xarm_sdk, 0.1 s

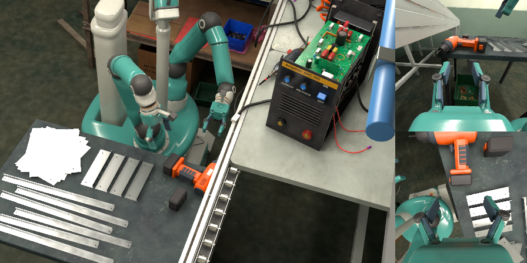R 195 -438 821, 33 -8 -94, -25 -97 0, 92. L 339 -241 709, -1 -100 0, -100 1 0, 48. Camera 581 -1707 2342, -13 66 -74, 96 27 6
right.set_servo_cartesian([194.9, -438.1, 821.3, 180.0, -20.2, -14.2])
right.set_gripper_position(811)
left.set_servo_cartesian([339.3, -240.5, 708.9, 22.1, -89.7, 67.5])
left.set_gripper_position(427)

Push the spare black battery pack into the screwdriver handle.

finish()
